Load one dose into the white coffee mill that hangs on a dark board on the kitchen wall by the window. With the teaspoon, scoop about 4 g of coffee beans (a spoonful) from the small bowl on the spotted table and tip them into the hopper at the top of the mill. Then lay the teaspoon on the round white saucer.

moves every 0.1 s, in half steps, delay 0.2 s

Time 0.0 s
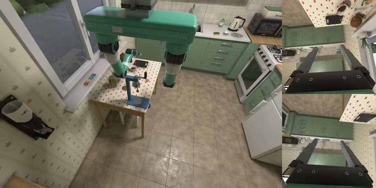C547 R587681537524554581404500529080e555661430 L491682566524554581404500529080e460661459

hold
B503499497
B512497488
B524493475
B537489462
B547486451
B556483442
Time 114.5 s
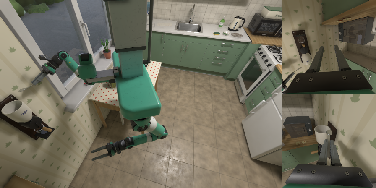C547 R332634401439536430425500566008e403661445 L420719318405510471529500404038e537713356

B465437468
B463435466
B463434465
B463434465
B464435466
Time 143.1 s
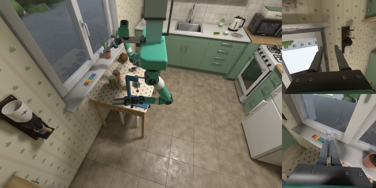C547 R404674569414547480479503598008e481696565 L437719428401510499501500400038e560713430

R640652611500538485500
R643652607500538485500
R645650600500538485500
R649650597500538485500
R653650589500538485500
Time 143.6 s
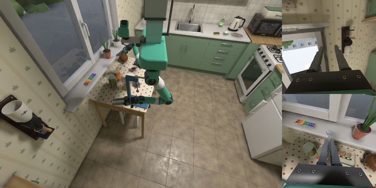C547 R428702591416555501503504600008e504713560 L437719428401510499501500400038e560713430

R656650586500540485500
R658652579499540484500
R659652575499542484500
R657652569499542484500
R653648562497540484500
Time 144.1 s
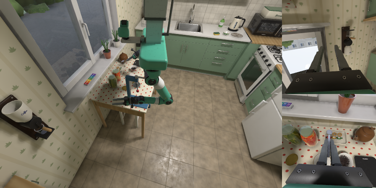C547 R459732609425562522530503595008e521721547 L437719428401510499501500400038e560713430

R640634551498536486500
R620614542499532488500
R592588532499524490500
R567564522500518492500
R539538514
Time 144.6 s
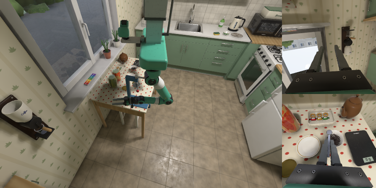C547 R486757620437568537552501586008e527723538 L437719428401510499501500400038e560713430

hold
hold
hold
hold
R498504499493504496500
R493510498485506492500
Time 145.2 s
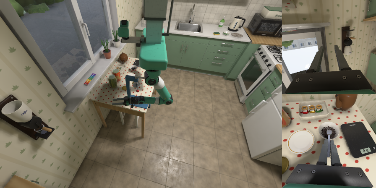C547 R492764622441570541557499582008e528723537 L437719428401510499501500400038e560713430

R489518497473508487500
R484524496464512483500
R482528497457514481500
R480528497455518482500
R484524501454520484500
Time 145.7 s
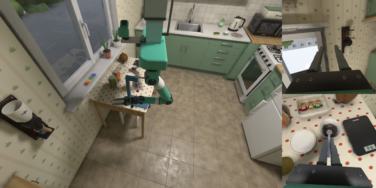C547 R491766621448579533560506579008e527723540 L437719428401510499501500400038e560713430

R485520504457522487500
R486518508466518491500
R485518513480512495500
R484518515502500499500
R484516515520488505500
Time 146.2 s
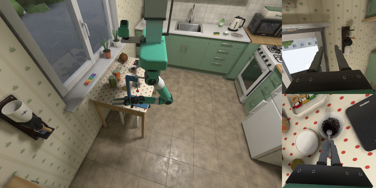C547 R488770622458589517570520569008e524720553 L437719428401510499501500400038e560713430

R485516515535478507500
R489514513541476507500
R494508514545476506500
R499500511543480506500
R508490506533484507500
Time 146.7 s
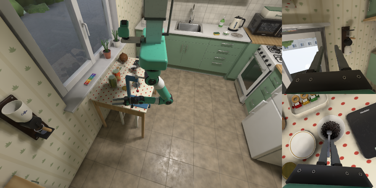C547 R485774625455586523565514575008e524720552 L437719428401510499501500400038e560713430

R517480501523490508500
R527476500505498503500
R534478501489506497500
R536482502473512493500
R533488505462518492500
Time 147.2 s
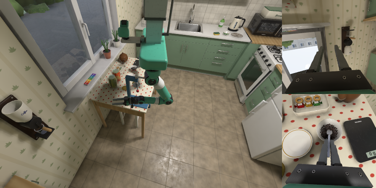C547 R487772626449578535557501582008e526722544 L437719428401510499501500400038e560713430

R523494508456522492500
R509502510454526492500
R496508509460524493500
R488514510469520494500
R484516509489506497500
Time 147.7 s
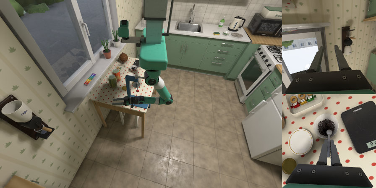C547 R491770627456587521567517572008e525720553 L437719428401510499501500400038e560713430

R479518508509494502500
R479516506528482504500
R480516502539478505500
R481510499543476506500
R485506498543478506500
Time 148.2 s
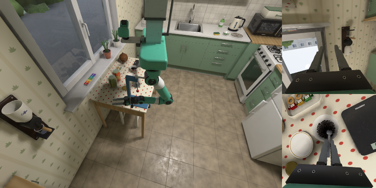C547 R488773629457588519568518571008e524718558 L437719428401510499501500400038e560713430

R492496494538482508500
R501486489529486508500
R510480485
R517478480502498501500
R521478479486506496500
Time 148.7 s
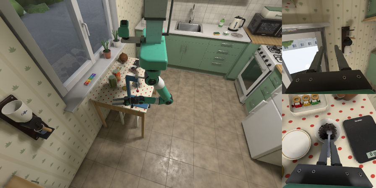C547 R486773627450579534558501582008e525721548 L437719428401510499501500400038e560713430

R524482481473514493500
R519488486462518492500
R510496493458522491500
R500506500454524492500
R493510506456526492500
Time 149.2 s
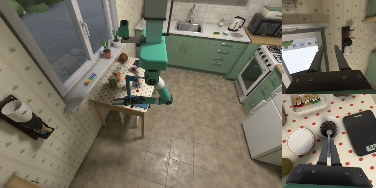C547 R490770624453584528562509578008e526722547 L437719428401510499501500400038e560713430

R490514507467520493500
R488514508
R486514508498502499500
R484514509511492503500
R484514509524486505500
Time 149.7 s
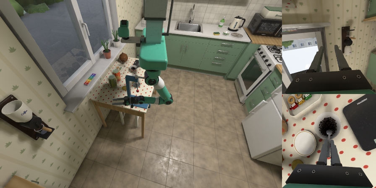C547 R489771625460590514572522566008e523718557 L437719428401510499501500400038e560713430

R484512509531482506500
R486510508535480505500
R488508508535480507500
R493508504534484511500
R500508500536486517500
